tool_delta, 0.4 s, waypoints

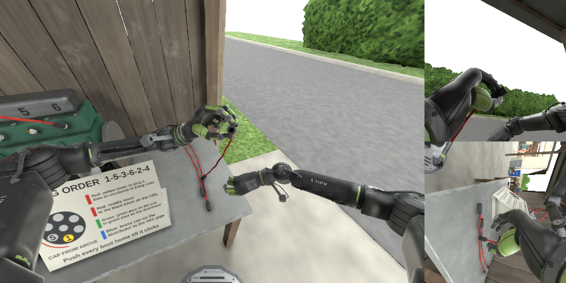R 85 563 349, -49 65 58, -77 -1 -63, 34, tips 15 22 124, 23 71 125, 6 71 125, -10 40 66, -21 39 60. L 42 203 273, 84 0 -55, -28 85 -44, 14, tips 16 -33 124, 23 -63 125, 6 -62 125, -10 -43 56, -22 -42 51. Base. Head 0 41. Camera 675, 0 66 75, 100 0 0

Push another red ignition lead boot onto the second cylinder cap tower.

R501501507500500499501t500500500i500500500m500501499r500500500l500500500 L501485451500511502486t501480493i499509497m499509496r500501500l500500500 B500500500
